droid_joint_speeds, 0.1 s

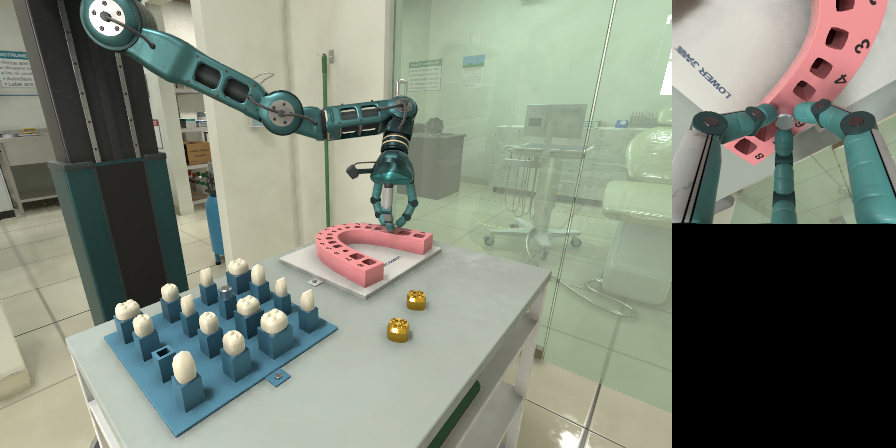R joints -44 54 41 -38 -111 -72, 507 320 64, 0 0 -100, -30 95 0, 20, tips 0 -17 152, 17 10 152, -16 9 152. Torso joints 688. Base. Camera 875 -359 321, -58 75 -32, 79 61 -2

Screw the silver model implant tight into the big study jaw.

[-0.01, -0.13, 0.26, -0.08, 0.06, -0.29, 0.86, 0.000, 0.000, 0.000, 0.000, 0.000, 0.000, 0.000, 0.000, 0.000, 0.000, 0.000, 0.000, 0.00]
